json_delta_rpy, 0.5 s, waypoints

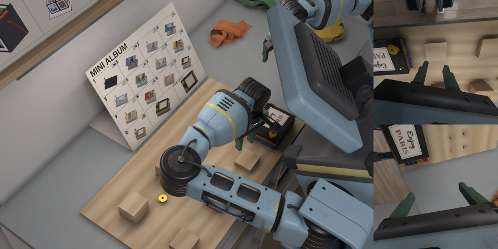R 431 -280 155, 0 -1 -100, 100 0 0, 110. L 386 19 93, 1 1 -100, 29 96 1, 37. Base. Camera 15 846 1224, 37 -53 -76, -82 -58 0

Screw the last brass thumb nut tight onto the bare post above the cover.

{"right": {"position": {"x": 0.0, "y": 0.0, "z": -0.3}}, "left": {"position": {"x": 31.0, "y": 72.9, "z": -0.1}, "rotation": {"roll": -0.7, "pitch": -0.4, "yaw": 49.9}}, "base": {"forward": -0.2, "left": 0.1, "turn_left": 0.0}}
